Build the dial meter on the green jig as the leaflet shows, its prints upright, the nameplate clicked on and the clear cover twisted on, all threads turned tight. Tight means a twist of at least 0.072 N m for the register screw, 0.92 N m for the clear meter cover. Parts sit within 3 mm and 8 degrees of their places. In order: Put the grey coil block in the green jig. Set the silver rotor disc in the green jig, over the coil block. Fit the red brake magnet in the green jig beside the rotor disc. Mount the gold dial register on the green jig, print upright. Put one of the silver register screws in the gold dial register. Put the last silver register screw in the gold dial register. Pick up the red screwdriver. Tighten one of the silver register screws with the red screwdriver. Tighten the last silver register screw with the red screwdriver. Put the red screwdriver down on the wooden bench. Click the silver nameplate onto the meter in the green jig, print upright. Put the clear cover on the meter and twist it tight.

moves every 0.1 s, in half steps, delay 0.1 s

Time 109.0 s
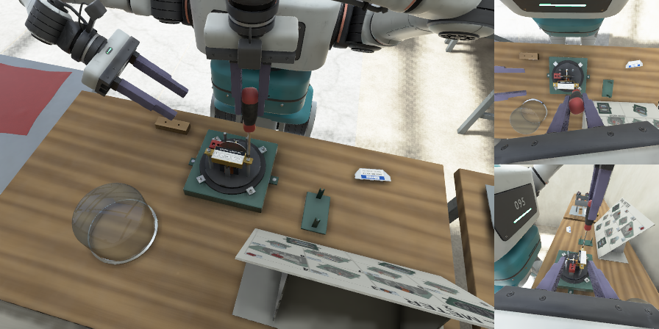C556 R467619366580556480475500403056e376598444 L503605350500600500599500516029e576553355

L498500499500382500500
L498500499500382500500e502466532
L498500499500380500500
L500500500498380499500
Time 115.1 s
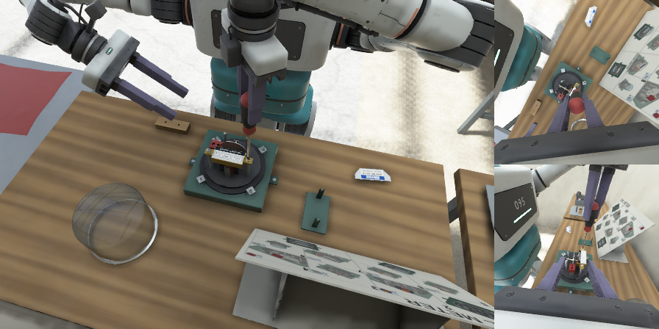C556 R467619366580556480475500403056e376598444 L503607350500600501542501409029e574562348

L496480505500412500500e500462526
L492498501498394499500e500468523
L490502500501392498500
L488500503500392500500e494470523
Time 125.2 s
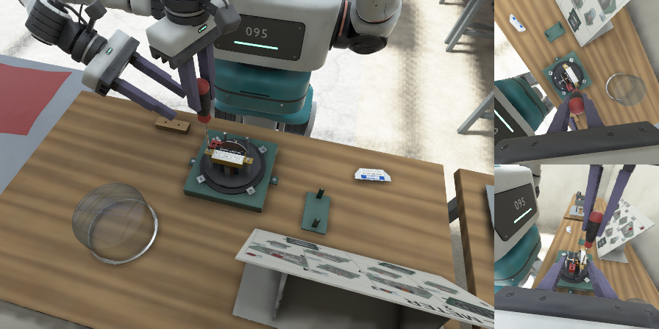C556 R467619366580556480475500403056e376598444 L480605356500600500458500409029e551536381

L500500500500432500500
L502500501501464498500
hold
hold
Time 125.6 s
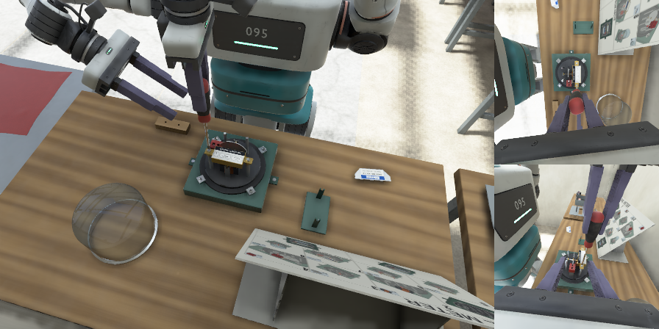C556 R467619366580556480475500403056e376598444 L480605356500600500489500401029e550535385

L500506500
L500512500499504502500
L500510500499524502500
L500506500500552500500
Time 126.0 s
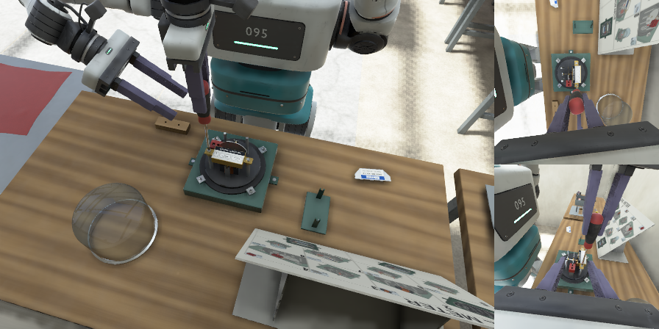C556 R467619367580556479475500403056e376598444 L481606356500600500482500402029e550535384

L500508497501584498500
L500508497501608498500
L501508498500618500500
L501508498500620500500
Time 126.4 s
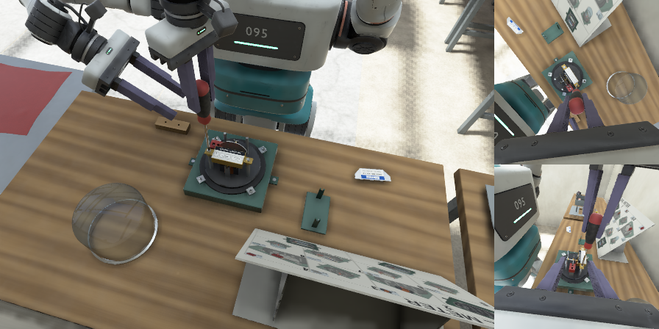C556 R467619367580556479475500403056e376598444 L480606356500600499421500439029e553539375

L500508497500622500500
L500508497501622498500
L500508497501620498500
L500508497500620500500e503528464
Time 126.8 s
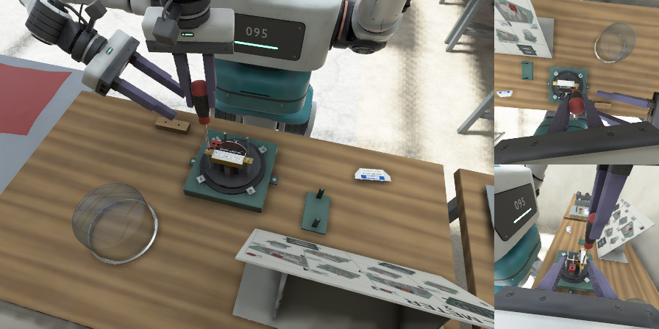C556 R467619367580556479475500403056e376598444 L480606356500600500403500524029e554545366

L500508497500620500500e503528467
L500508497500620500500e500530467
L500508497500622500500e498532468
L500508497500622500500e496532469
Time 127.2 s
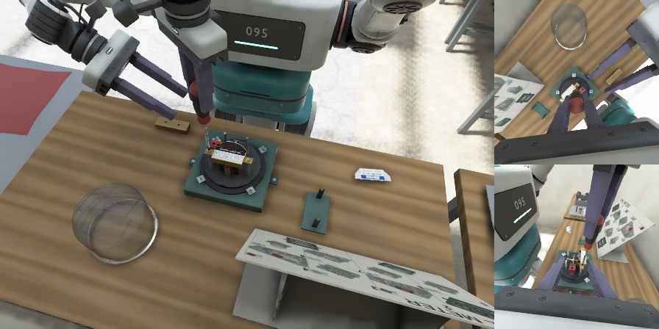C556 R467619367580556479475500403056e376598444 L480606356500600500458500591029e554551359

L498508499500620500500e494532472
L498508499500620500500e494532475
L498508499500622500500e493532477
L498508499500622500500e493532477
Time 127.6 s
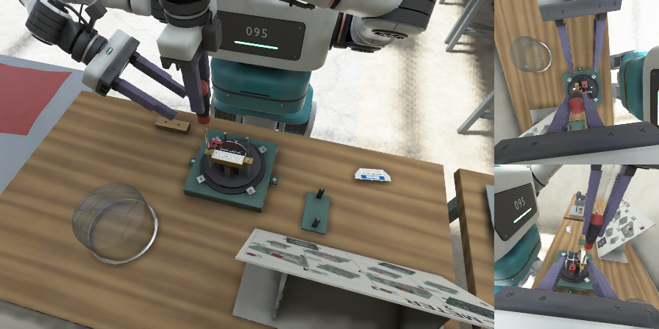C556 R467619367580556479475500403056e376598444 L480606356500600500545500589029e553557354

L500508500500620500500e497518488
L500508500500620500500e501510493
L500508500500620500500e502502497
L498506499500612500500e501506496
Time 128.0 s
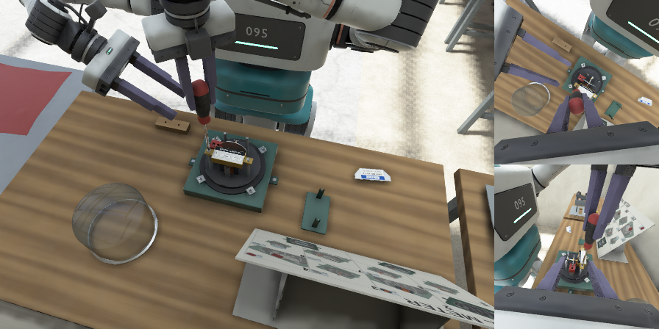C556 R467619367580556479475500403056e376598444 L480606356500600500598500521029e553559353

L498498499500572500500
L498488499500520500500e501486511
L500488500500456500500e506464525
L500494500500406500500e510464526
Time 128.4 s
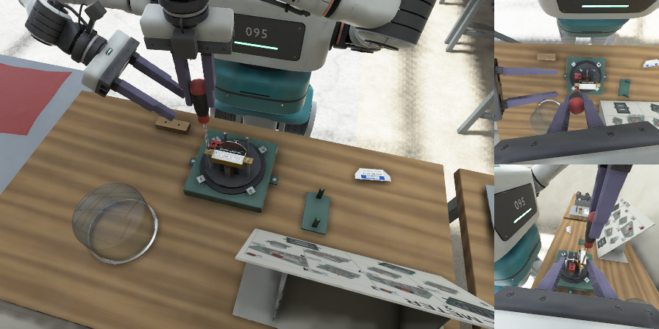C556 R467619366580556480475500403056e376598444 L480605356500600500600500505029e553556355

L500498497500384500500
L500500497500382500500
L500500500500382500500e506470528
L500500500500382500500
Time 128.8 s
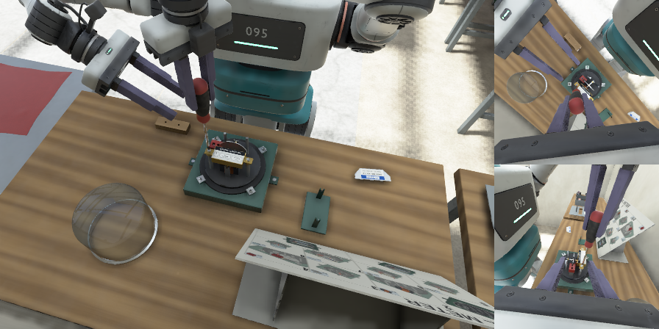C556 R467619366580556480475500403056e376598444 L480605356500600500560500580029e554550360

L500500500499380502500
L500500500499380502500
L501500498500382500500
L501500498500382500500
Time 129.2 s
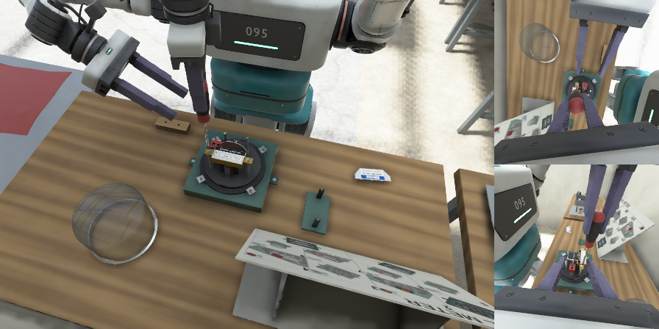C556 R467619366580556480475500403056e376598444 L480605355500600500475500597029e554545366

L500500500500380500500
L502500501500380500500
L502500501500382500500e492474542
L500500500500382500500
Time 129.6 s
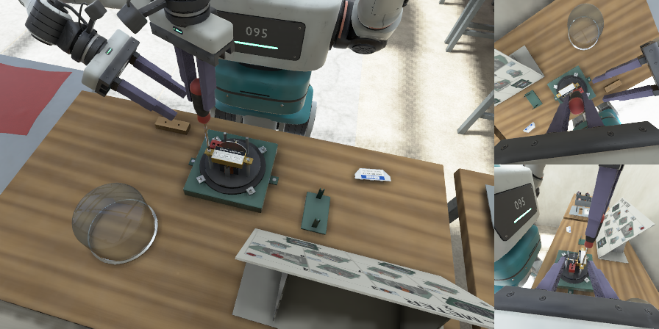C556 R467619366580556480475500403056e376598444 L480605355500600500409500540029e553539374

L500500500500382500500
L502500501500382500500e490488528
L502500501500382500500e496496512
L502500501501380498500e500500497
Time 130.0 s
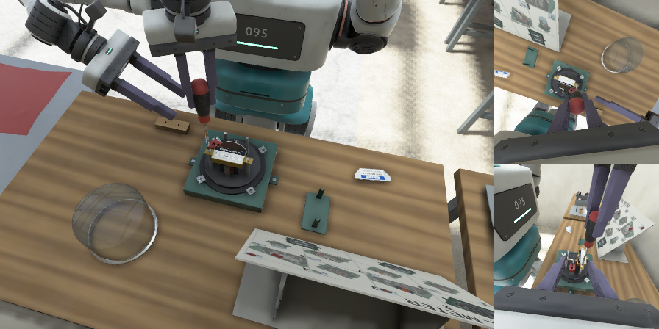C556 R467619366580556480475500403056e376598444 L480605356500600500411499454029e552537380

L500500500501380498500e497498500
L500500500500386500500e498498506
L499500502500406500500
L500500500500432500500
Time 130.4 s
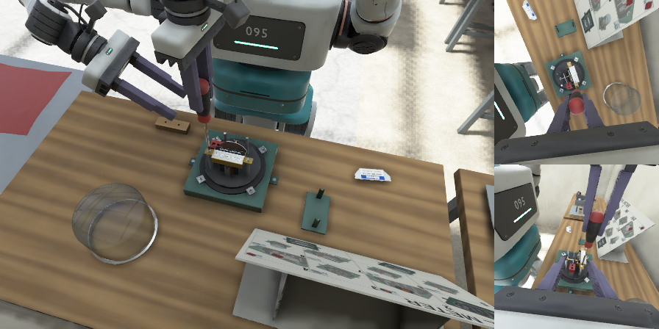C556 R467619366580556480475500403056e376598444 L480606356500600500473500404029e551536381

L500498500500462500500
hold
hold
L500508500
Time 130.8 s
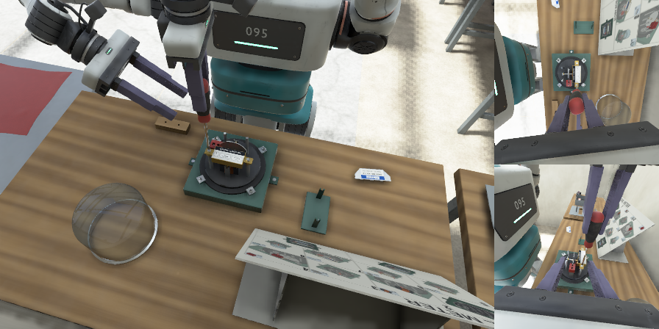C556 R467619366580556480475500403056e376598444 L480605356500600500490500401029e550535383

L500514500500506500500
L501510498500526500500
L501508498500552500500
L501508498500584500500
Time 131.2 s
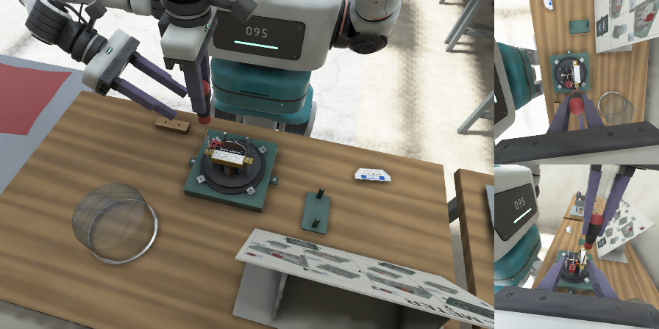C556 R467619367580556479475500403056e376598444 L480606356500600500471500404029e552536381

L501508498500608500500
L500508497501618498500
L500508497501620498500
L501508498500622500500
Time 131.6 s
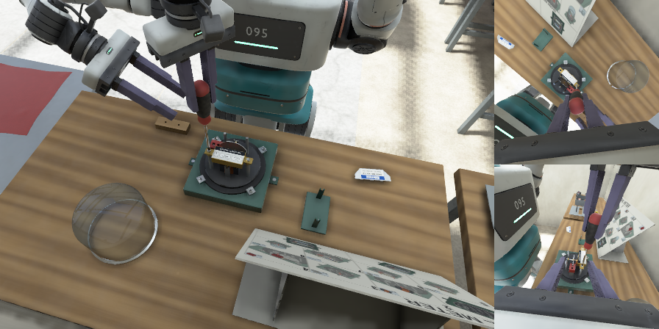C556 R467619367580556479475500403056e376598444 L480607356500600500409500458029e554541371

L501508498500622500500e508526461
L500508497500620500500e503528464
L500508497501620498500e501532463
L500508497500620500500e500532464
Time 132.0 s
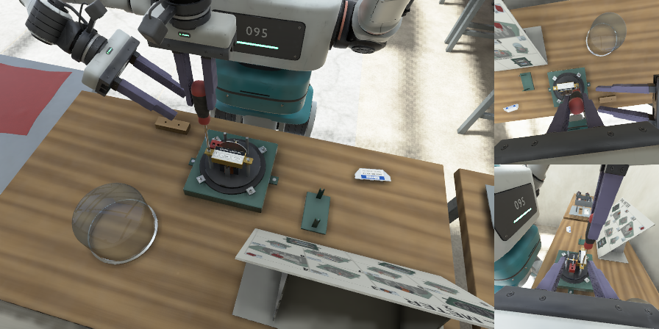C556 R467619367580556479475500403056e376598444 L480607356500600500411500545029e555547363

L501508498500622500500e500532467
L501508498500622500500e496532469
L500508497500620500500e495532471
L500508497500620500500e494532472
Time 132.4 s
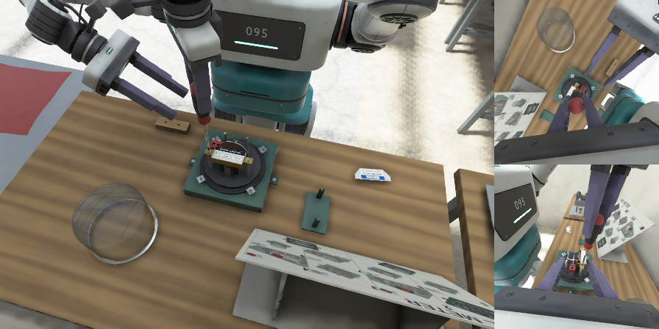C556 R467619367580556479475500403056e376598444 L480607356500600500479500598029e554553357

L500508497500620500500e494532475
L500508500500622500500e493532477
L500508500500622500500e493530479
L500508500500620500500e497514490
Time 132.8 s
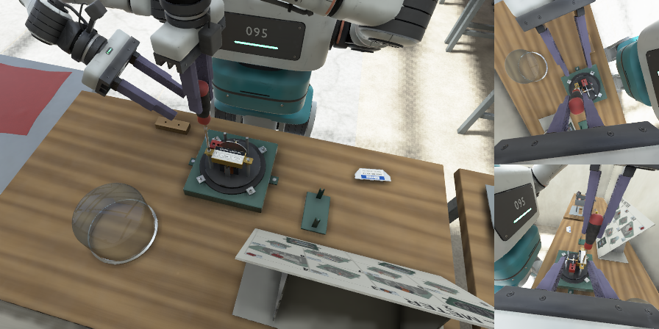C556 R467619366580556479475500403056e376598444 L480607356500600500564500577029e553559353

L500508500500620500500e498506496
L500508500500622500500e500504497
L500506500500614500500e498502499
L500498500500570500500e499492504
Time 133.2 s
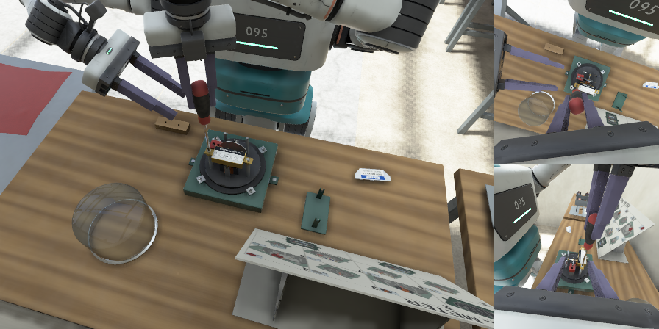C556 R467619366580556480475500403056e376598444 L480607356500600500600500501029e553560352

L500488500500518500500
L498488499500456500500e502476517
L498494499500406500500e504470524
L500498500500386500500
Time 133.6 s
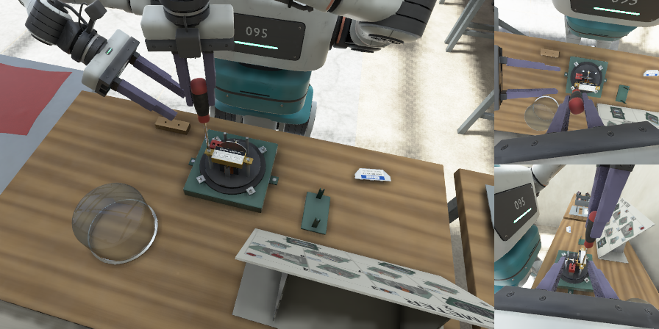C556 R467619366580556480475500403056e376598444 L480605356500600500597500526029e553555356

L500500500500382500500
L501500498500380500500e506470525
L500500497500380500500
L498500499500382500500
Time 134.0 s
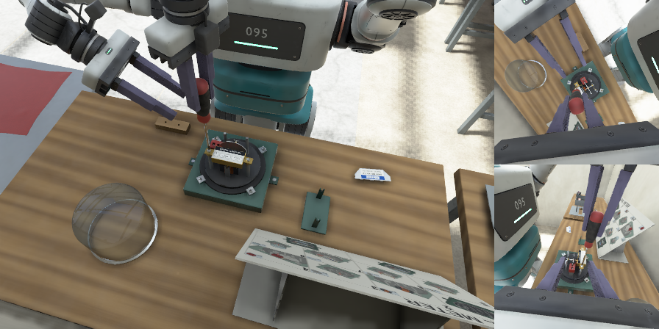C556 R467619366580556480475500403056e376598444 L480605356500600500540500591029e554549361

L500500500500382500500e501470531
L501500498500382500500
L501500498500382500500
L501500498500380500500
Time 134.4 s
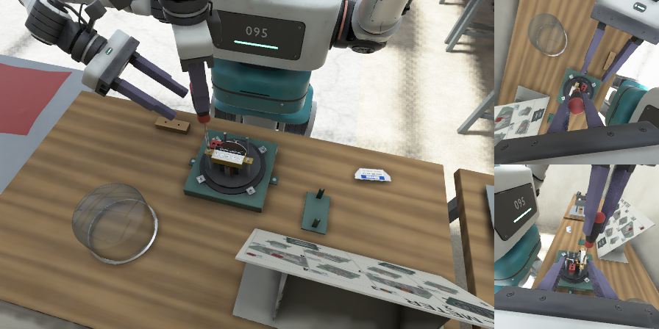C556 R467619366580556480475500403056e376598444 L480605355500600501454499589029e554544367

L502500501498380499500
L502500501498382499500
L500500500500382500500
L500500500500380500500
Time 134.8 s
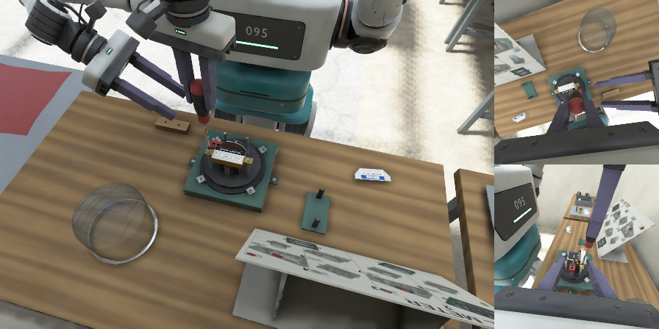C556 R467619366580556480475500403056e376598444 L480605355500600500402500520029e553539375

L502500501500380500500e491486534
L502500501500382500500e496494518
L500500500500382500500e497498508
L500500500501382498500e498498503
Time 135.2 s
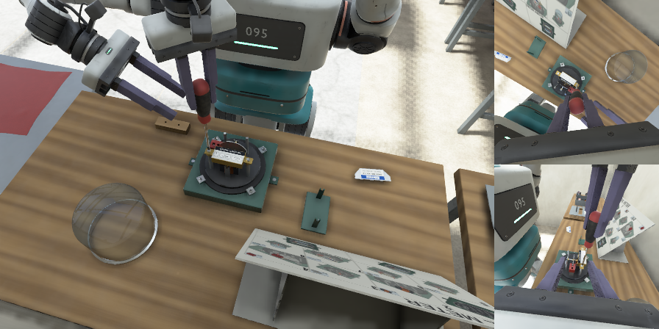C556 R467619366580556480475500403056e376598444 L480606355500600500424500435029e552537380

L499500502501386498500e494494511
L502502501500406500500e497496508
L502500501500432500500
L500498500500462500500
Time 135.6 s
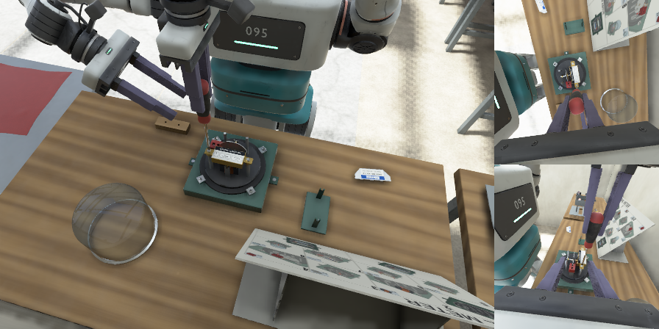C556 R467619366580556480475500403056e376598444 L481606356500600500483500401029e551536382

hold
hold
hold
L502508501
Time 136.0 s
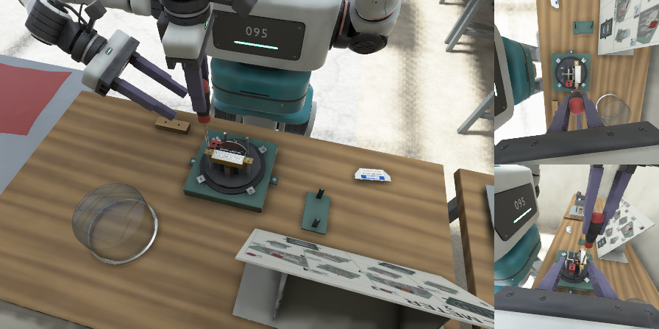C556 R467619366580556480475500403056e376598444 L480606356500600500489500401029e551536382

L502514501500504500500
L501510498500524500500
L501508498500552500500
L500508497500584500500
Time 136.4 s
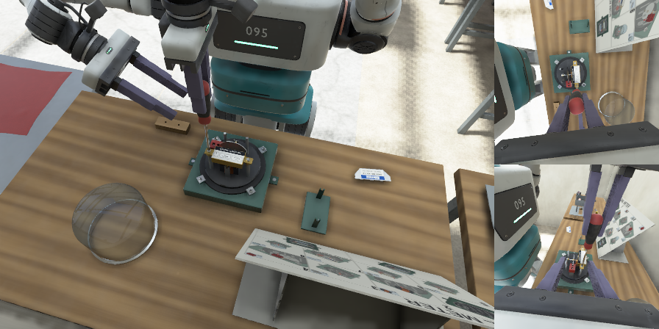C556 R467619367580556479475500403056e376598444 L481607356500600500471500404029e552536380

L500508497500608500500
L500508497500618500500
L501508498500620500500
L501508498500622500500
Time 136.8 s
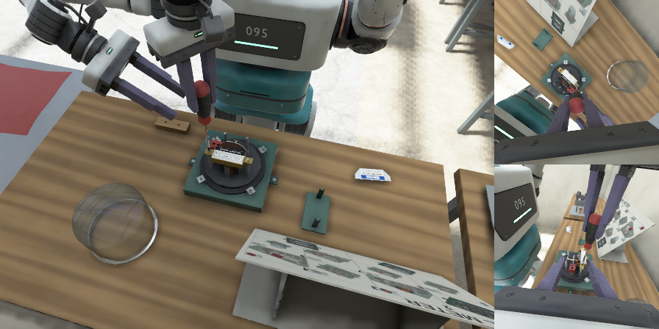C556 R467619367580556479475500403056e376598444 L480607356500600500409500458029e554541370

L500508497500622500500
L500508497501620498500
L498508499500620500500e498528468
L500508500500622500500
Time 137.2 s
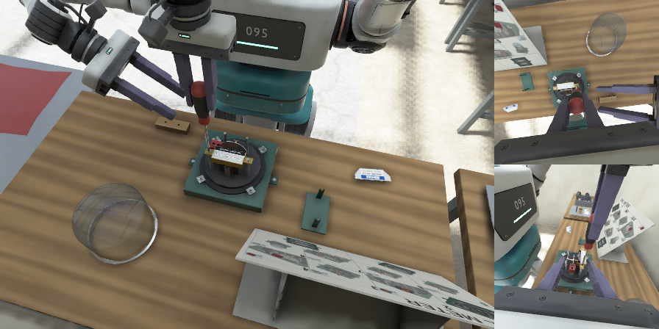C556 R467619366580556479475500403056e376598444 L480607355500600500410500545029e555548362

L500508500500622500500
L501508498500620500500
L501508498501620498500
L500508500501622498500e493530477
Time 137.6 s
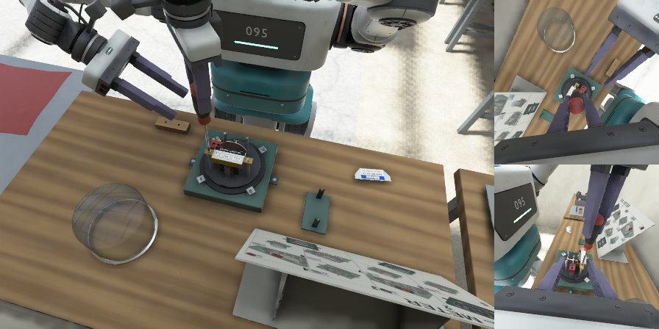C556 R467619367580556479475500403056e376598444 L480607356500600500479500598029e554554356

L500508500500622500500
L500508500500620500500
L501508498500620500500e494526482
L500508500501622498500e495512493
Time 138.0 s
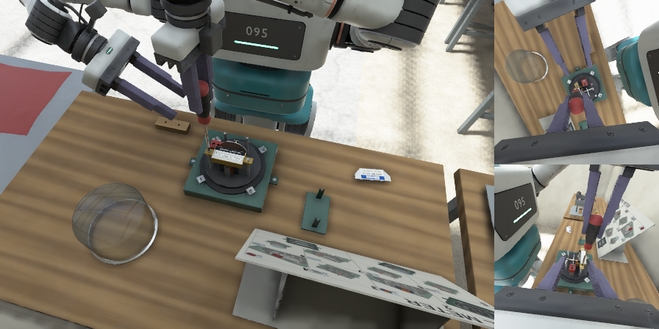C556 R467619366580556479475500403056e376598444 L480607356499600500563500577029e553560352

L500508500498622499500e498502499
L500508500498620499500e500504497
L501506498500612500500e502498501
L501498498500572500500
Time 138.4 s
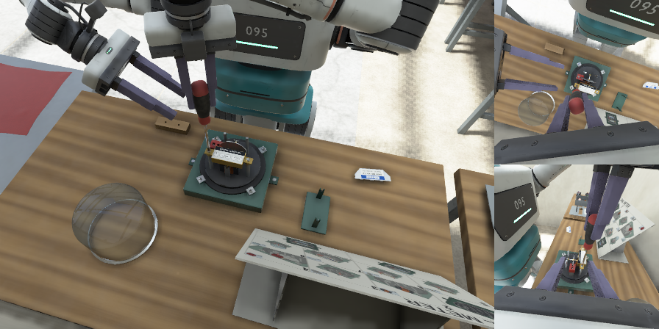C556 R467619366580556479475500403056e376598444 L480607356499600500600501501029e553560352

L500488500498518499500
L500488500498456499500e500478516
L500494500500408500500e504470521
L498498499500386500500
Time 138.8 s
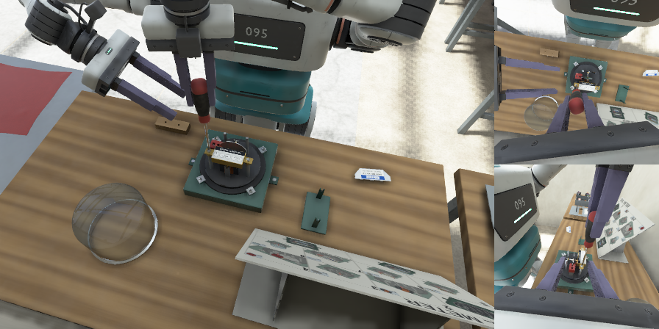C556 R467619366580556480475500403056e376598444 L480605356500600500597500525029e553556355

L498500499502380501500
L500500500500380500500e506470525
L500500500500382500500
L500500500500382500500
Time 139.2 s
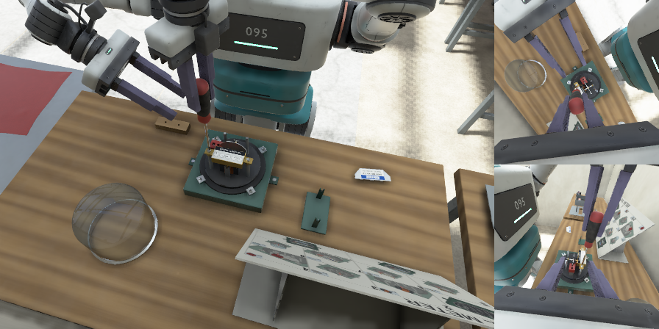C556 R467619366580556480475500403056e376598444 L480605356500600500541500591029e554550360

L501500498500380500500e504470531
L501500498500380500500
L500500500500382500500
L500500500500382500500
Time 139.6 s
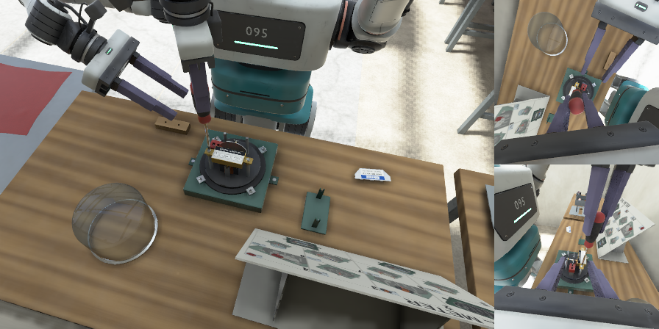C556 R467619366580556480475500403056e376598444 L480605355500600501454499589029e554544367

L500500500498382499500
L500500500498382499500
L502500501500380500500
L502500501500380500500
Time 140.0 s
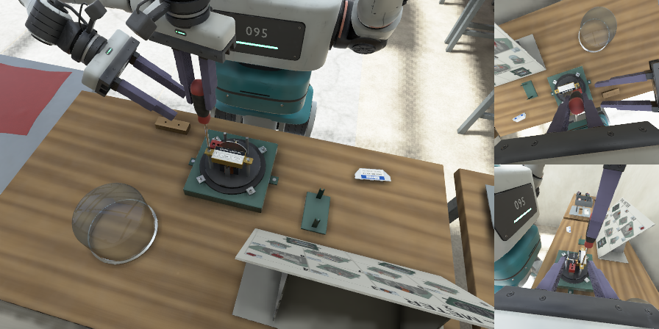C556 R467619366581556480475500403056e376598444 L480606355500600500402500519029e553539374

L500500500500382500500
L500500500500382500500e493490522
L500500500500382500500e498496509
L502500501500380500500e499500502
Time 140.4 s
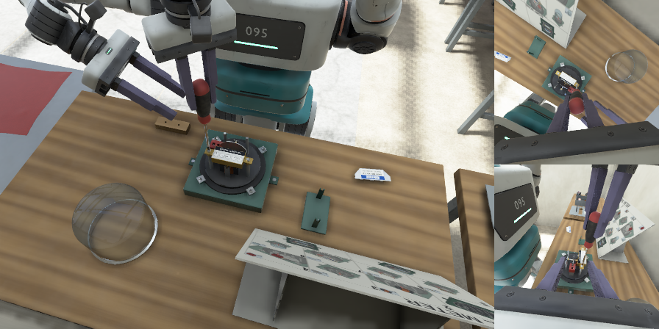C556 R467619366580556480475500403056e376598444 L480606355500600500423500436029e552537380

L502500501501384498500
L502500501501406498500
L499500502500432500500
L500500500500464500500
